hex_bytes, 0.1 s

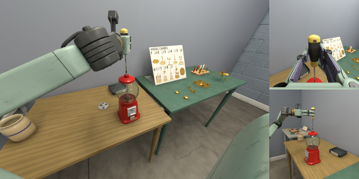R -46 42 450, 12 2 99, 99 1 -12, 30. Base. Camera 521, 0 55 84, 100 0 0

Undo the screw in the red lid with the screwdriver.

8067FE8047277F2804D87800800800
